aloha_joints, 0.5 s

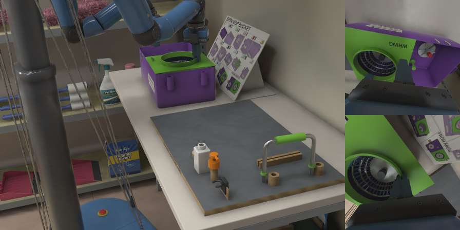R joints -22 21 82 0 -103 161, 529 -36 971, 0 0 -100, 65 -76 0, 3. L joints -12 -2 120 1 -107 -8, 438 133 1019, 19 -6 -98, 35 94 1, 0. Torso joints 820. Base. Camera -422 -1358 1487, 47 77 -43, 84 -55 -6
[-0.213, -0.030, 2.094, 0.025, -1.866, -0.139, 0.00, -0.379, 0.369, 1.430, 0.004, -1.798, 2.817, 0.04, 0.820, 0.000, 0.000, 0.000]

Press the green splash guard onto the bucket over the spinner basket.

[-0.365, -0.045, 2.034, -0.001, -1.789, 0.003, 0.00, -0.377, 0.368, 1.431, 0.008, -1.800, 2.817, 0.00, 0.820, 0.000, 0.000, 0.000]
